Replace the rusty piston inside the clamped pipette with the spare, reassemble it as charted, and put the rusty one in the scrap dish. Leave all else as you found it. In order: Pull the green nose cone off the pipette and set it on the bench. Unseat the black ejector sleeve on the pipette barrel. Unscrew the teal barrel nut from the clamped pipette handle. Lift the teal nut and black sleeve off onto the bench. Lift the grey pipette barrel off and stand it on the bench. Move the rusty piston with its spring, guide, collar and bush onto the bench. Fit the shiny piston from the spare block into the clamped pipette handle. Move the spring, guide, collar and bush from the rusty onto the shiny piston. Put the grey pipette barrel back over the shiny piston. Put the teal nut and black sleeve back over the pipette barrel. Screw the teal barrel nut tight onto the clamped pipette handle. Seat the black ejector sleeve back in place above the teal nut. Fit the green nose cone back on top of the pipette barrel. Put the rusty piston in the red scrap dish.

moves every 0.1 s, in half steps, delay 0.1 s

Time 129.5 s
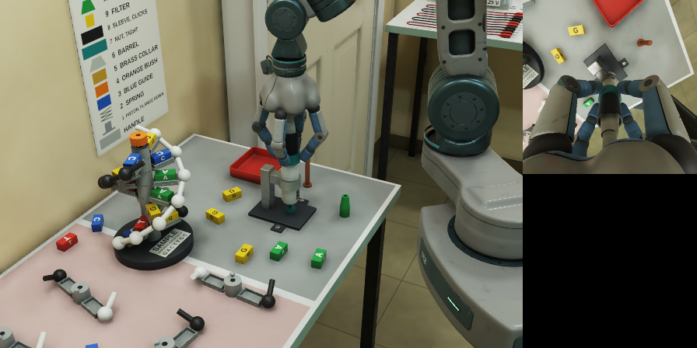C531 R508644510500600500593500464037t500472658i528500657m500528658r471500657e570546495

Rt500504498i495500498m500494497r505500498
Rt500510495i486500493m500485493r513500494
Rt500515493i478500489m500477489r521500490
Rt500515493i478500489m500476489r522500489
R500498500500502500500m500477489
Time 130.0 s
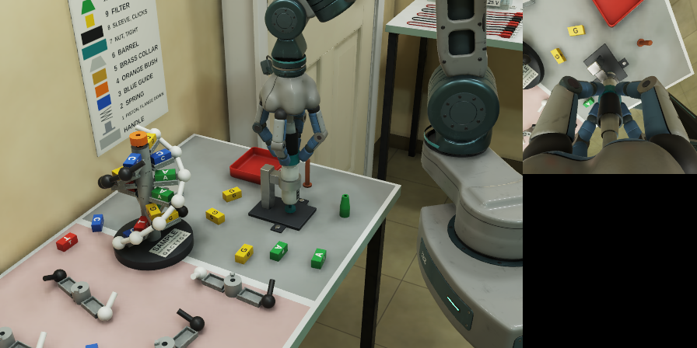C531 R508645510500600500593500464033t500475657i525500657m500526657r473500657e570546495

R500498500500522500500
R500500500500546500500
R500500500500574500500
R500498500500596500500
R500498500500606500500e502500501
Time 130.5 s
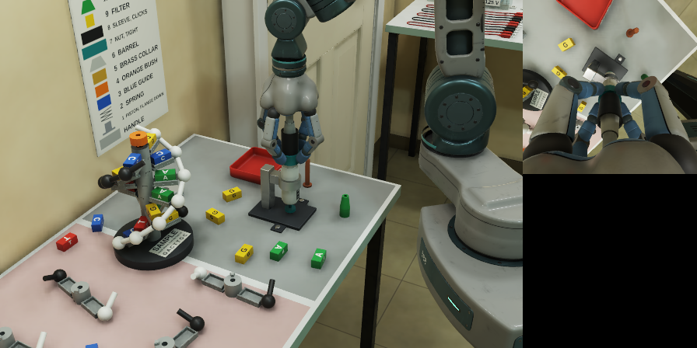C531 R508645510500600500571500429033t500475657i525500657m500526657r474500657e570546495

R500500500500608500500
R500498500500608500500
R498498499500608500500
R500500500500608500500
R500500500500608500500
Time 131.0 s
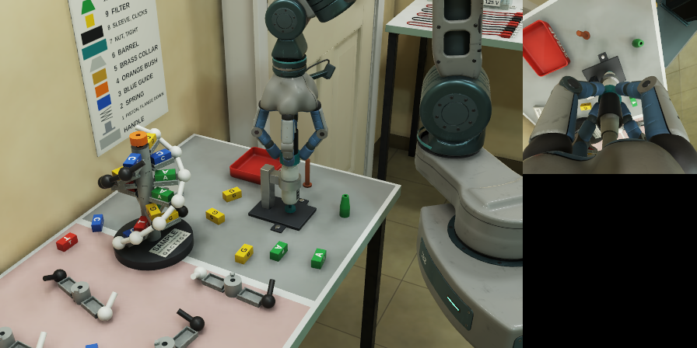C531 R508645510500600500479500402033t500475657i525500657m500526657r474500657e570546494

R497498501500608500500
R497498501500608500500
R499500502500608500500
R499500502500608500500e498500496
R499498502500608500500
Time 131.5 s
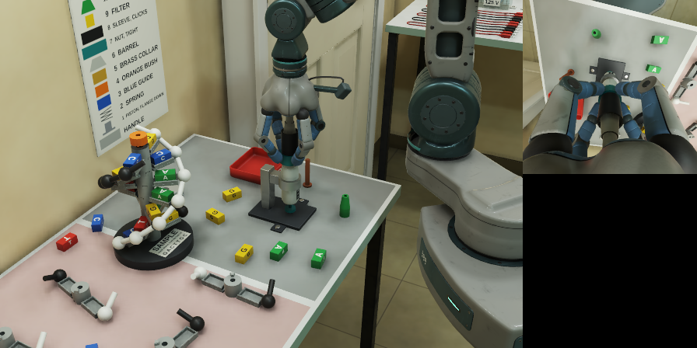C531 R508645510500600500406500465033t500475657i525500657m500526657r474500657e569546491

R499498502500608500500
R499500502500608500500
R499500502500608500500
R499498502500610500500
R499498502500610500500e495500489
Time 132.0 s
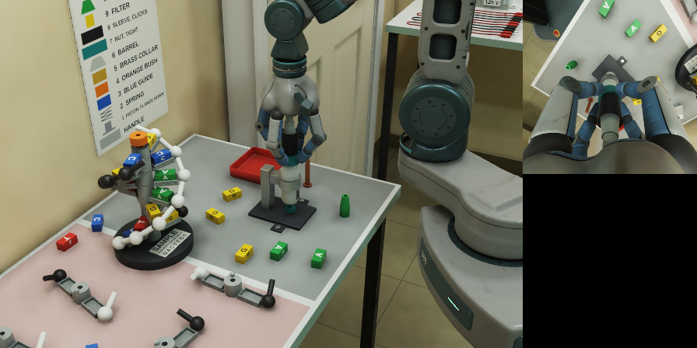C531 R508645510500600500420500560033t500475657i525500657m500526657r474500657e567546489

R499500502500608500500
R501500503500608500500
R501498503500608500500
R501498503500608500500
R501500503500608500500
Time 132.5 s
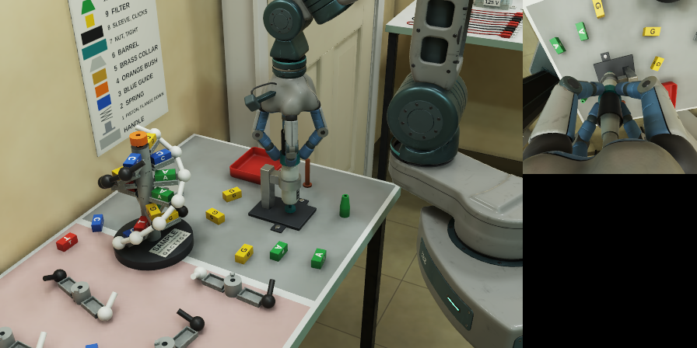C531 R508645510500600500507500600033t500475657i525500657m500526657r474500657e566546484

R502500501500608500500e492502483
R502498501500608500500
R502498501500608500500
R500500500501608498500
R500500500501608498500e488500482
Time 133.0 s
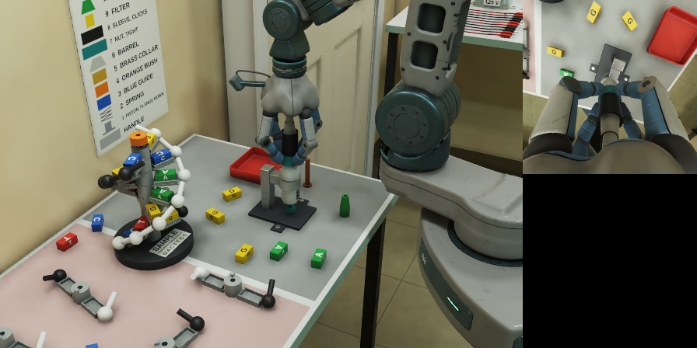C531 R507645510500600500588500548033t500475657i525500657m500526657r474500657e563546479

R500498500500608500500
R502498501500604500500
R500500500500586500500
R500498500500562500500e485500476
R500498500500534500500
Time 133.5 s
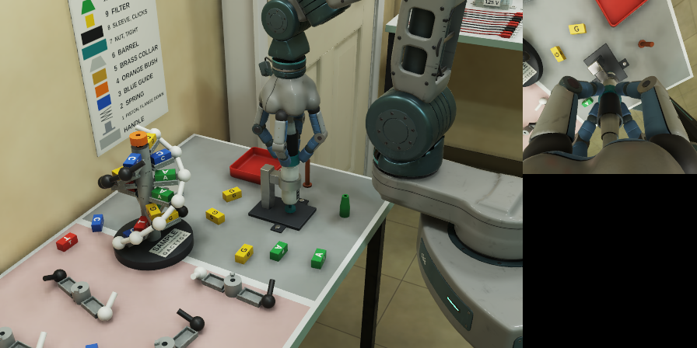C531 R508645510500600500593500462033t500475657i525500657m500526657r474500657e559546473

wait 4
Rt500513495i478500489
hold
hold
Rt500507497i488500495m500488495r511500496
R500496500t500500499i501500500m500501500r501500500e497500491
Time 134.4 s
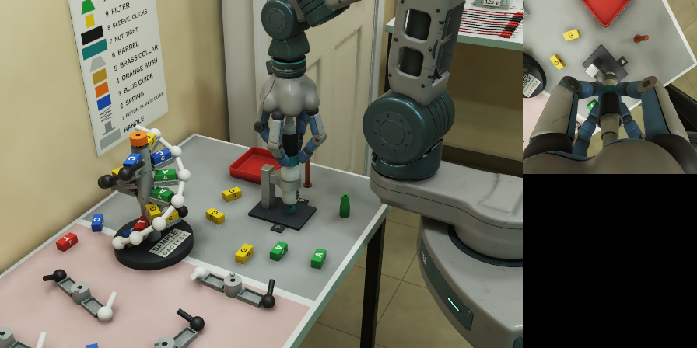C531 R508645510500600500589500454033t500475657i525500657m500526657r474500657e558546471

Rt500498500i502500500m500502500r498500500e495500489
Rt500496500i504500500m500504500r496500500
Rt500494500i506500499m500505499r494500499
Ri505500500m500505500r494500500
Rm500503500r497500500
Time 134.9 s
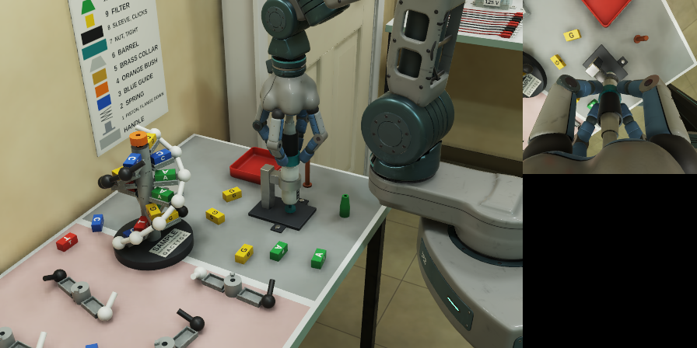C531 R508645510500600500589500454042t500470657i530500657m500531657r469500657e557546470

hold
hold
hold
R500500500500476500500
R500500500500434500500
R500500500500404500500
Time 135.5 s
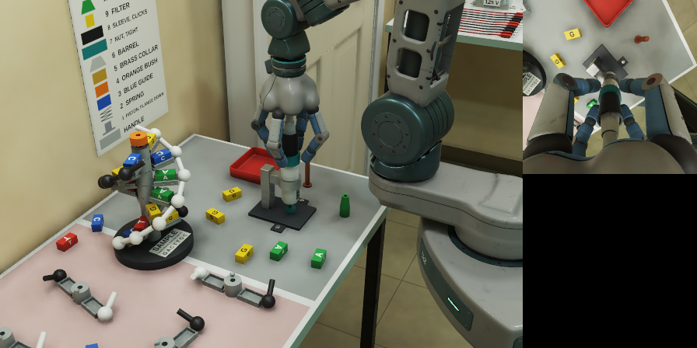C531 R507645510500600500591500459047t500467657i533500657m500533657r466500657e557546470

R500500500500394500500
R500500500500392500500e520498525
R500500500500392500500
R502500501500392500500
R500500500500392500500
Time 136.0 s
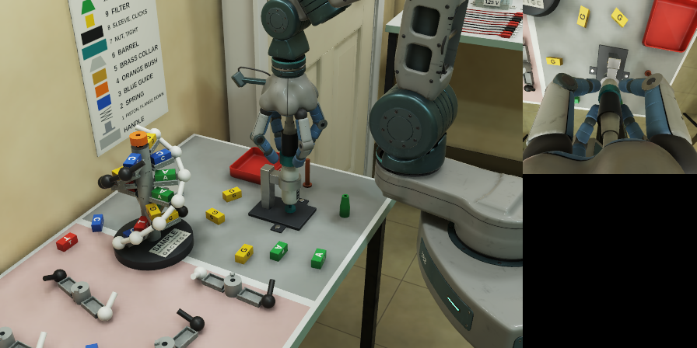C531 R508645510500600500586499551047t500467657i533500657m500533657r466500657e561546476

R500500500500392500500
R500500500498392499500e514500526
R500500500498392499500
R500500500499394502500
R500498500499394502500
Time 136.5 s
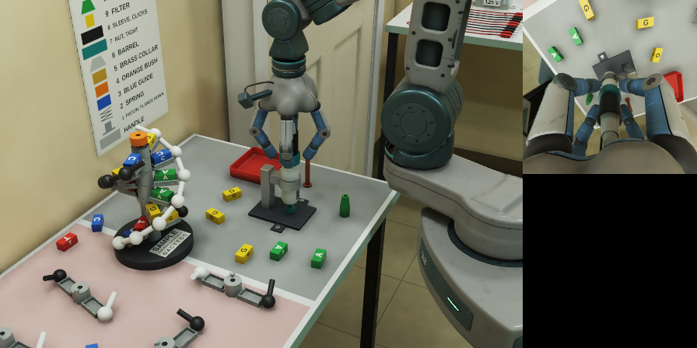C531 R508645510501600500503500600047t500467657i533500657m500533657r466500657e565546482

R500498500500392500500
R500500500500392500500
R500502500500392500500
R500500500500392500500
R500500500500392500500
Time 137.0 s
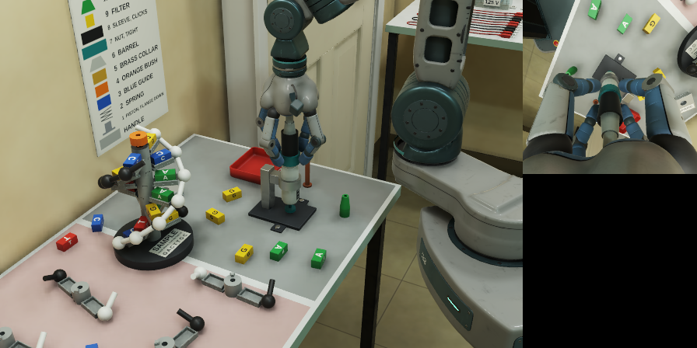C531 R508645510500600500418500557047t500467657i533500657m500533657r466500657e567546486

R500500500501394498500
R500500500501394498500e504498519
R500500500500392500500
R500500500500392500500
R498500499500392500500
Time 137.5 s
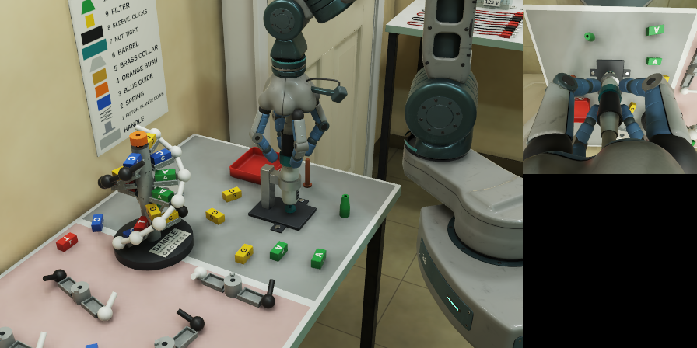C531 R508645510500600500408500462047t500467657i533500657m500533657r466500657e568546491

R500500500500392500500
R502500501500392500500
R500500500500394500500
R498500499500392500500
R500500500500392500500
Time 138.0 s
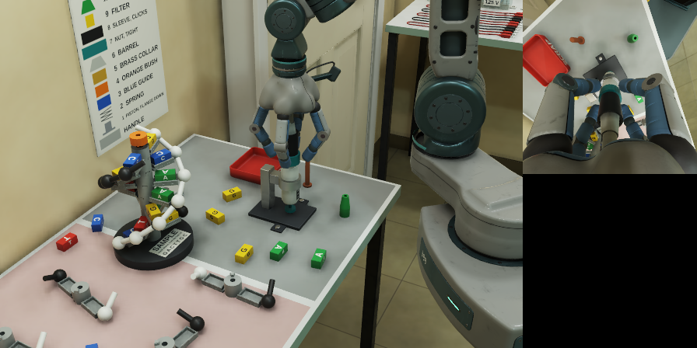C531 R508645510500600500482500402047t500467657i533500657m500533657r466500657e569546493

R500500500500392500500
R500500500500392500500
R500500500500392500500
R502500501500394500500
R500498500500416500500
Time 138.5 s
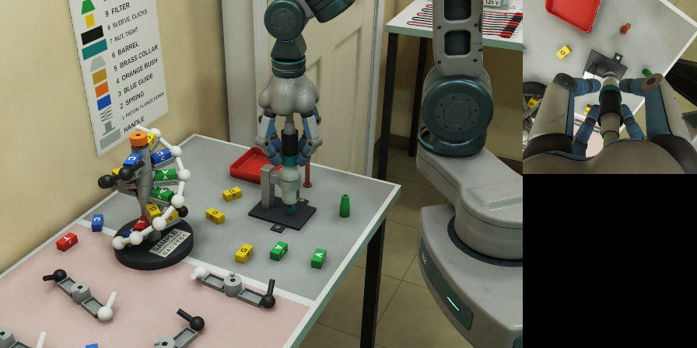C531 R508645510500600500573500432047t500467657i533500657m500533657r466500657e569546494

R500498500500458500500
hold
hold
hold
hold
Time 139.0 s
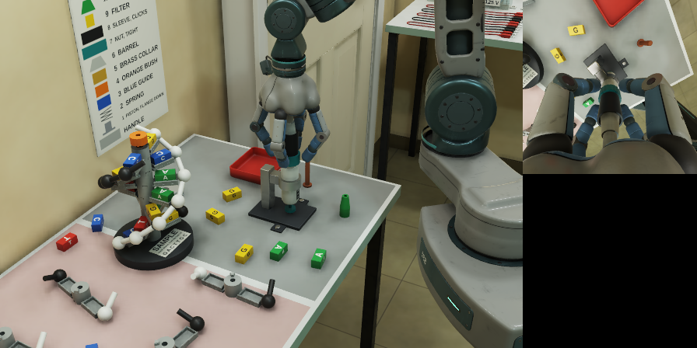C531 R508645510500600500593500464047t500467657i533500657m500533657r466500657e569546495

R500502500
hold
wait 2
Rt500504500i495500500m500495500r504500500
hold
Ri495500500
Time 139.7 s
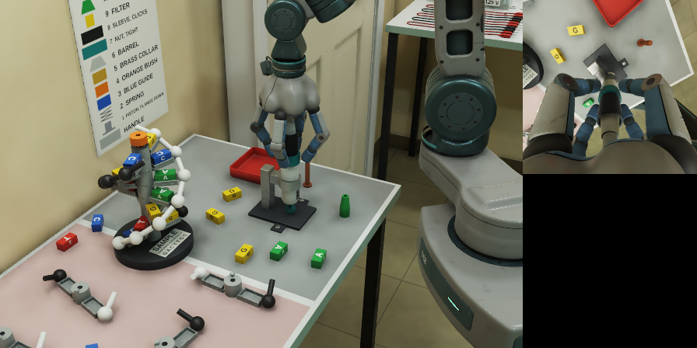C531 R508645510500600500593500464043t500469657i531500657m500531657r468500657e569546495

Rt500504500i495500500m500495500r504500500
Ri495500500m500495500
Rt500504500i499500500m500501500r504500500
Rt500503499i494500498m500494498r505500499
Rt500510496i483500492m500482492r516500493
Rt500516492i473500486m500472486r525500487
Rt500512494i479500489m500478489r520500490
R501500498500512500500m500479490
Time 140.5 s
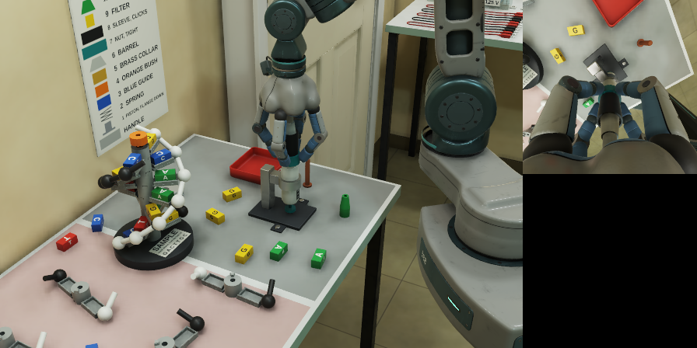C531 R508645510500600500593500464033t500474657i525500657m500526657r473500657e569546495

R501500498500534500500i480500490
R498500499500560500500
R498500499500588500500t500513494i477500489m500477488r522500489
R498500499502606501500t500515493i474500486m500474486r525500487e503500499
R498500499502610501500t500517492i472500484m500471484r528500485
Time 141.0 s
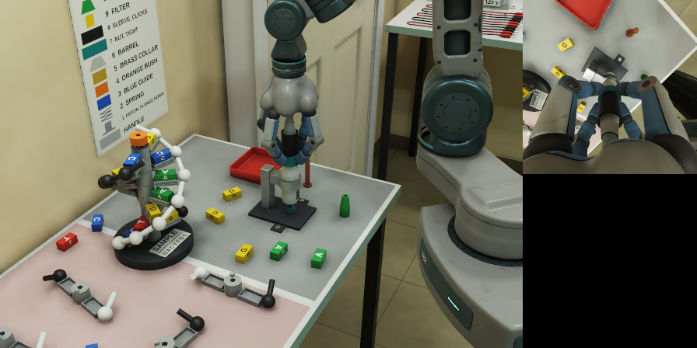C531 R508645510501600500570499429033t500474656i525500657m500526657r473500657e569546494

R500498500500610500500
R498500499500612500500
R500500500500612500500
R499498502500612500500
R497500501500612500500
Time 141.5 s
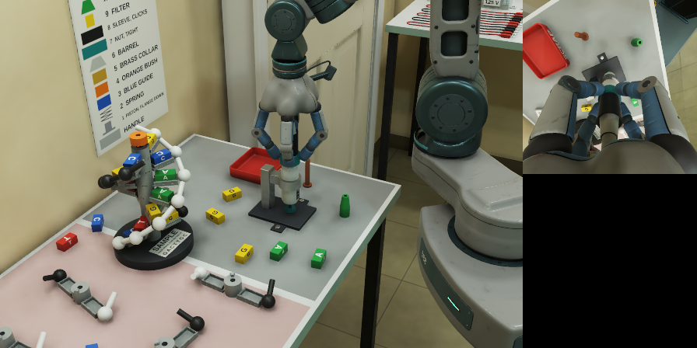C531 R508645510500600500476500403033t500474656i525500657m500526657r473500656e569546493

R499500502502612501500
R499498502502610501500
R499498502500610500500e496500495
R499500502500612500500
R499500502500612500500
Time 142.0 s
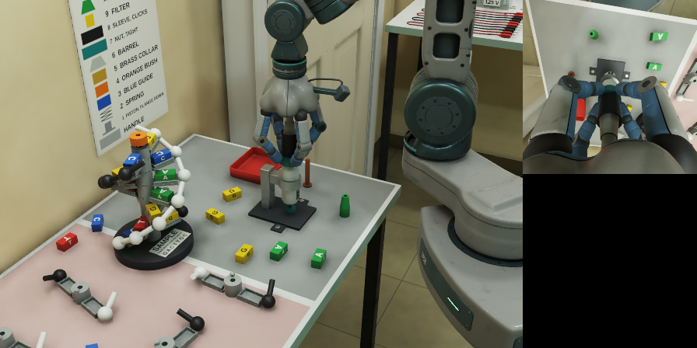C531 R508645510500600500404500470033t500474656i525500657m500526657r474500656e568546490

R499500502500612500500
R499498502500612500500
R501498503500610500500
R501500503500610500500
R502500501500612500500e494500487
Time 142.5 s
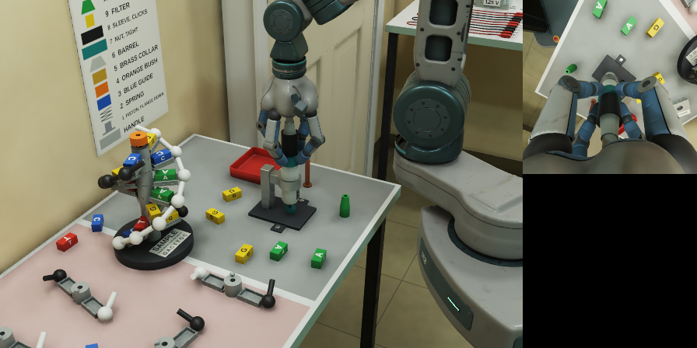C531 R508645510500600500426500567033t500474656i525500657m500526657r474500656e566546486

R502500501500612500500
R502500501500612500500
R502498501500612500500
R502498501500610500500
R502500501500610500500e490502482
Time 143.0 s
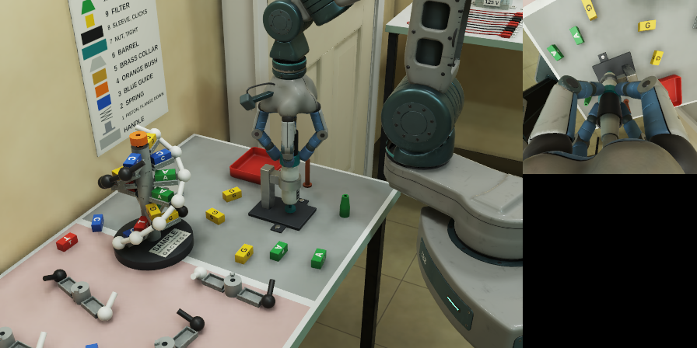C531 R507645510500600500519500598033t500474656i525500657m500526657r474500656e564546481

R500500500500612500500
R500498500500612500500
R500500500500598500500
R500500500500576500500
R500498500500554500500
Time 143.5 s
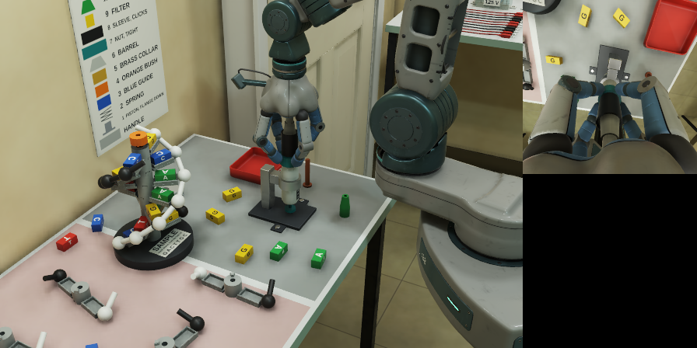C531 R508646510500600500593500537032t500474656i525500657m500526657r474500656e561546475

R500498500500538500500
R500498500500530500500t500514494i475500487m500475487r524500488e500500500
R500500500500528500500t500511496i480500491m500480491r519500491
R500500500500526500500
R501498498500528500500
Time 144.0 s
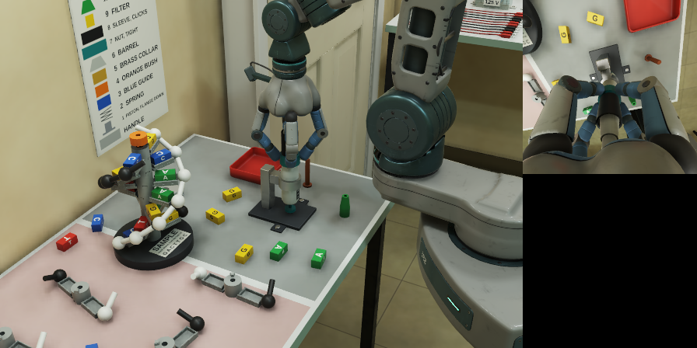C531 R508646510500600500600500500033t500474656i525500657m500526657r473500657e559546474

R500500500500528500500t500511495
R500500500500528500500
R500500500500528500500
R500500500500528500500t500513494i477500488m500477488r522500489
R500498500500528500500t500515493i474500486m500474486r525500487
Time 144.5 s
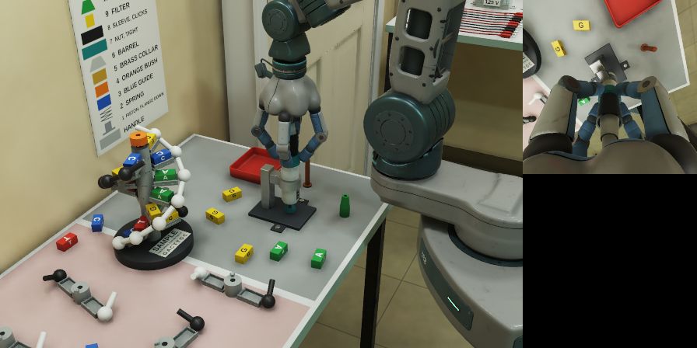C531 R508646510500600500597500474033t500474656i525500657m500526657r473500657e558546472

R500500500500528500500t500517492i472500484m500471484r528500485e490500486
R500500500500528500500
R498498499500530500500m500472485e483500479
R500498500500530500500e479498477
R498500499500530500500e476498475
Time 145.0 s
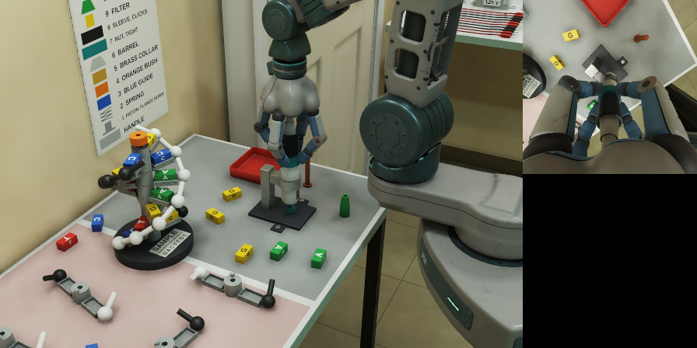C531 R508646510500600500587500450032t500474656i525500657m500526657r474500656e555546469

R498500499500524500500e476500475
R498498499501518498500e479500477
R500498500501512498500e482498483
R500500500500510500500e484498485
R498498499500512500500e484500485
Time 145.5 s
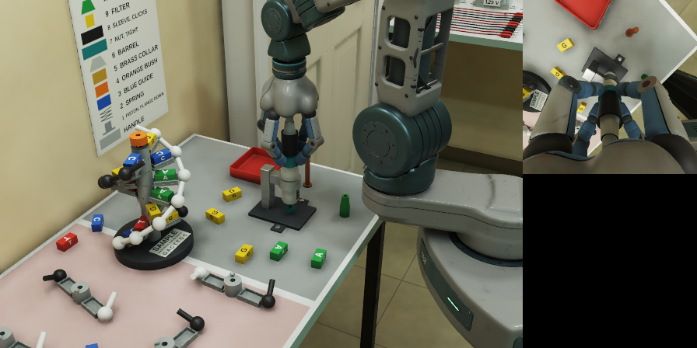C531 R508646510500600500576500435032t500475656i525500657m500526657r474500656e549546463

R500498500500512500500
R500500500500498500500
hold
R500500500500498500500
hold
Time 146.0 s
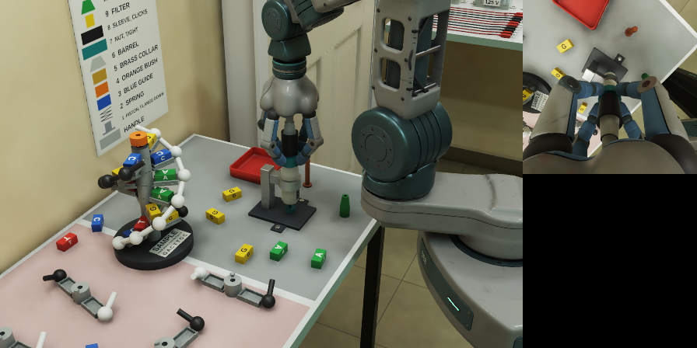C531 R508646510500600500575500434032t500475656i525500657m500526657r474500656e547546461

hold
Rt500511495i481500491m500481491r519500491
Rt500503499i495500498m500495498r504500498
Rt500498500i502500500m500502500r498500500
Rt500496500i503500500m500503500r497500500
Rt500496500i504500500m500504500r496500500
hold
Ri504500500m500503500
Rt500498500m500503500r498500500
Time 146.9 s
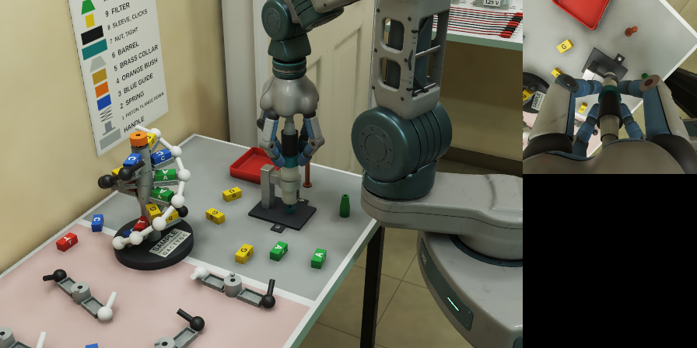C531 R508646510500600500575500434042t500470656i529500657m500530657r469500657e547546461

Rt500498500i503500500
Rt500498501r498500501
R500496500
R500488500t500499501
R500482500
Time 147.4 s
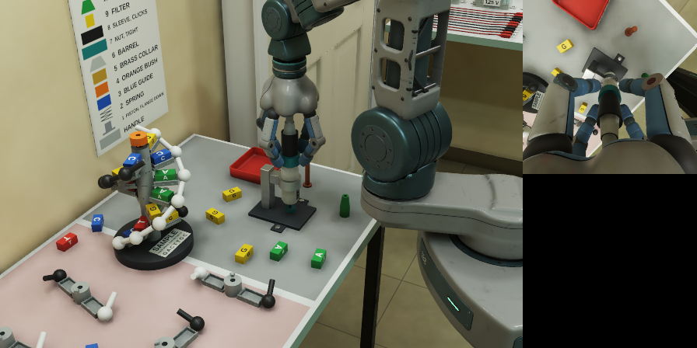C531 R508645510500600500575500434047t500467657i533500657m500533657r466500658e548546461

R500478500
R500478500
R500478500
R500482500
R500490500
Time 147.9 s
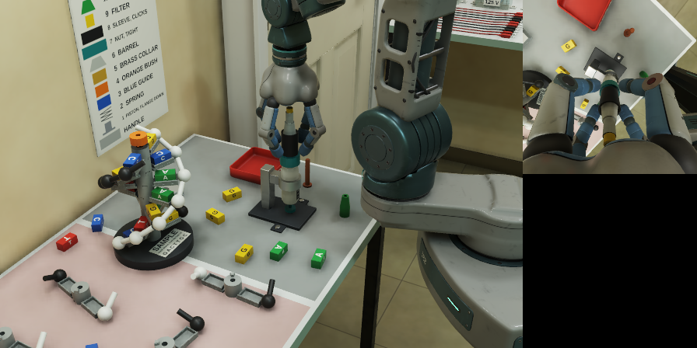C531 R508639510500600500575500434048t500467658i533500657m500533657r466500658e549546459

hold
hold
Rt500503500i498500500m500499500r503500500
Rt500505500i496500500m500496500r506500500
Rt500505500
Rt500505500i496500500m500496500r506500500
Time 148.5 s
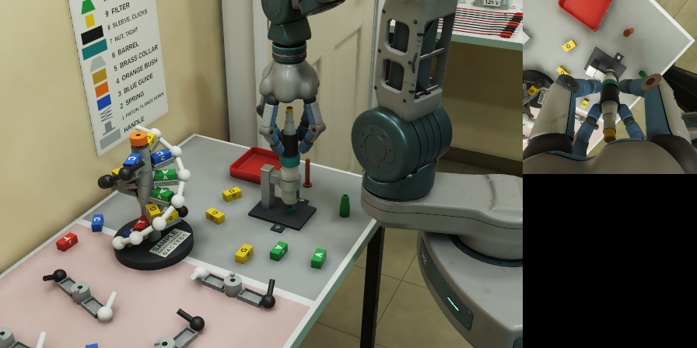C531 R508639510500600500575500434042t500470658i531500657m500531657r470500658e550546459

Rt500505500i496500500m500496500r506500500
Rt500505500i496500500m500496500r506500500
Rt500505500i496500501m500496501r506500500
Rt500505500i496500501m500496501r501500500
Rt500500499i495500500m500495500
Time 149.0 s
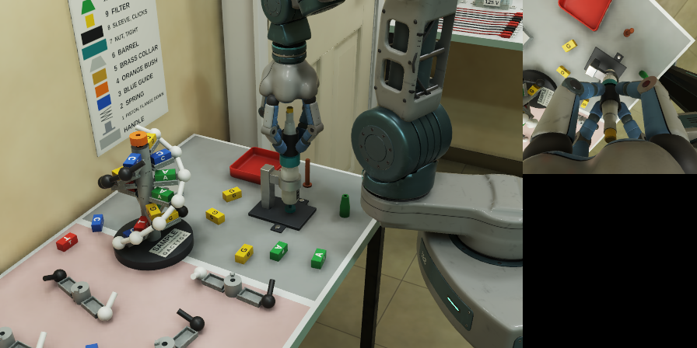C531 R508639510500600500575500434030t500477658i525500658m500526658r476500658e550546459

Rt500499499i494500499m500499499
Rt500509496i488500495m500488495r514500494
Rt500519492i476500487m500475487r528500486
Rt500522489i472500483m500471483r532500481
R500504500t500520490r531500482
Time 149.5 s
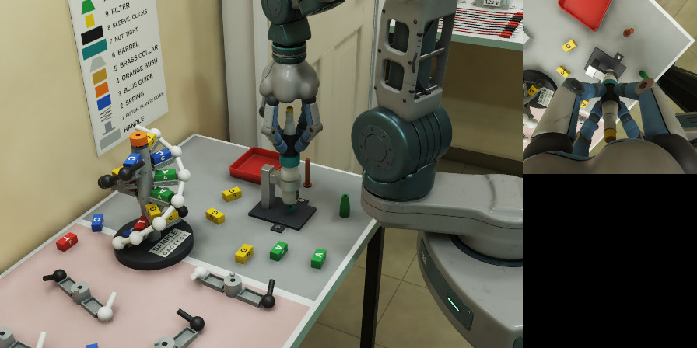C531 R508639510500600500575500434025t500479657i522500658m500523657r478500658e550546459

R500510500
R500514500i472500483m500471483r531500481
R500518500t500523488i468500480m500468480r535500478
R500524500t500525486i465500477m499464477r538500475
R500528500t500527484i462500474m500462474r540500472
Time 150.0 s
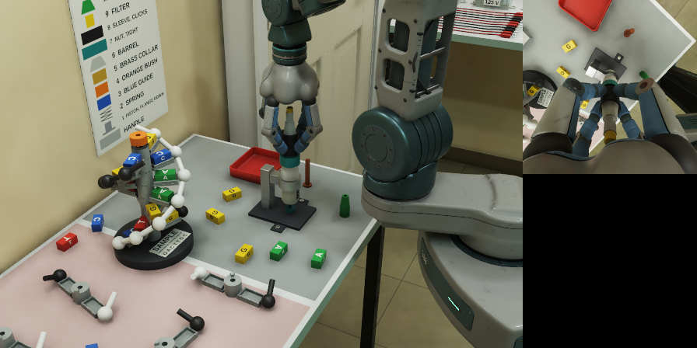C531 R508639510500600500575500434025t500479657i521500657m500522657r478500657e549546459

R501520498
R501512498i463500474
R501502498
R501494498
R501492498
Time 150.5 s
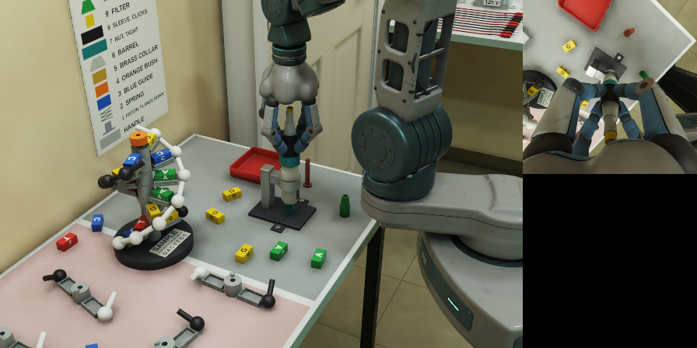C531 R507639510500600500575500434024t500479657i521500657m500522657r478500657e549546459

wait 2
R501500498
hold
R501498498
hold
R500500500
hold
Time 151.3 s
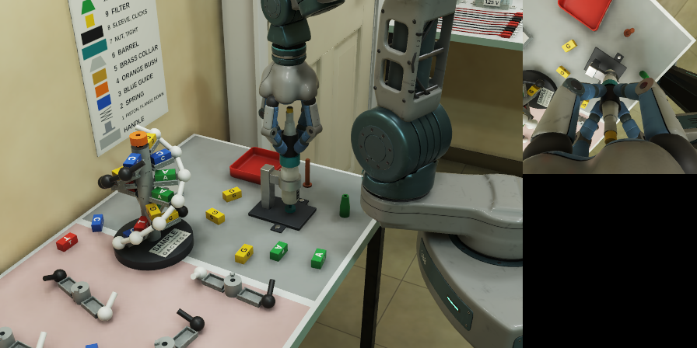C531 R507639510500600500575500434024t500479657i521500657m500522657r478500657e549546459

hold
hold
Rt500523487i467500479m500467479r535500478
R501496498t500510496i485500493m500485493r516500493
R501492498t500499500i501500500m500501500r499500500
R501492498t500497500i503500500m500503500r497500500
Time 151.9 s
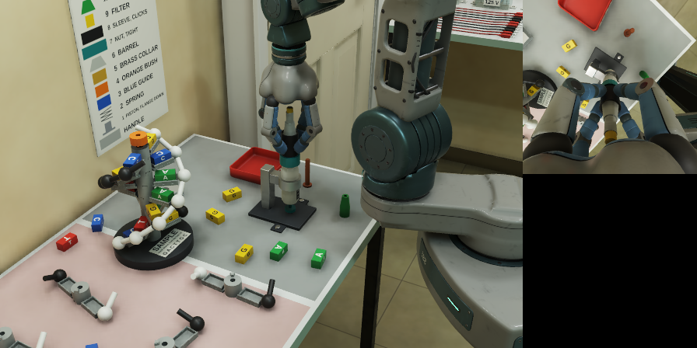C531 R507639510500600500575500434025t500479657i522500657m500523657r478500658e549546459

Rt500496499i504500499m500504499r496500499
R500496500t500494499i506500499m500507499r493500499
Rt500493500i506500500m500505500r494500500
Rt500496501m500503501r496500500
Rr499500500
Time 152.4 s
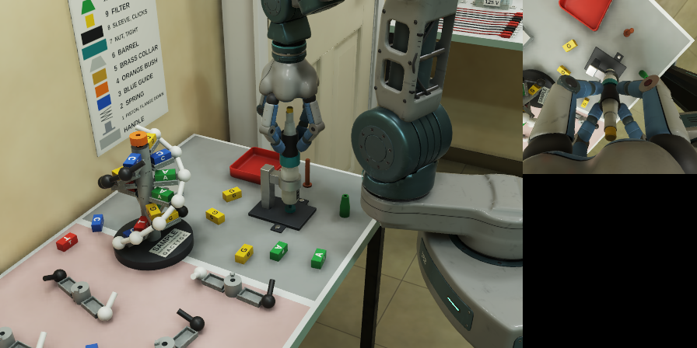C531 R507638510500600500575500434040t500471657i529500657m500530657r470500657e549546458

hold
R500498500
R500482500
R500462500
R500446500
R502438501
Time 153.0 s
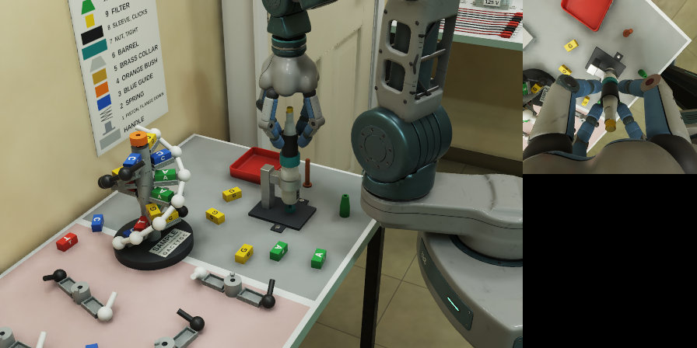C531 R508634510500600500575500434042t500470657i531500657m500530657r469500657e550546457

R502436501
R500436500
R503444499500486500500
R510454499500466500500
R526470500498438499500
